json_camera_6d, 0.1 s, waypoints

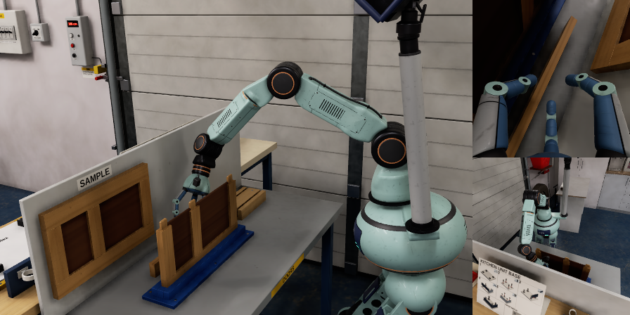R -158 201 1671, -25 95 -19, -87 -13 48, 53, tips 0 -34 146, 30 17 146, -30 17 146. Base. Camera 839, -4 -94 -33
{"arm": {"position": [-0.158, 0.201, 1.671], "rotation": [-0.433, -0.288, -0.854, -0.865, -0.132, 0.483], "gripper": 0.053, "thumb": [0.000, -0.034, 0.146], "index": [0.030, 0.017, 0.146], "middle": [-0.030, 0.017, 0.146]}, "base": [0.000, 0.000, 0.000]}

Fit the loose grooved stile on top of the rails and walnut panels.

{"arm": {"position": [-0.157, 0.219, 1.678], "rotation": [-0.433, -0.287, -0.854, -0.865, -0.133, 0.483], "gripper": 0.050, "thumb": [0.000, -0.032, 0.146], "index": [0.027, 0.016, 0.146], "middle": [-0.027, 0.015, 0.146]}, "base": [0.000, 0.000, 0.000]}
